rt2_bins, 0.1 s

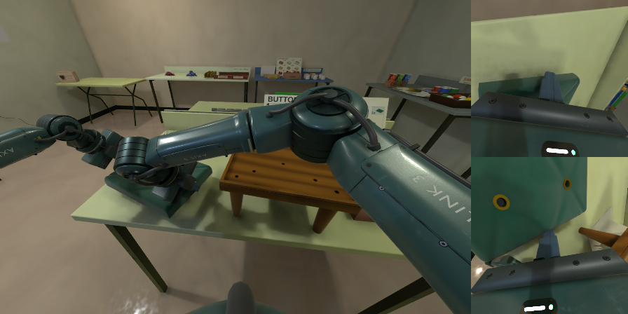R 441 129 870, 49 -24 -84, 76 -35 55, 0. L 563 392 869, 49 -22 -84, 76 -36 54, 0. Base. Camera 117 2 1203, 82 2 -57, 3 -100 0

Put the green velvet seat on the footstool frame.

0 128 129 128 128 128 128 255 128 127 129 128 128 128 255 128 128 128
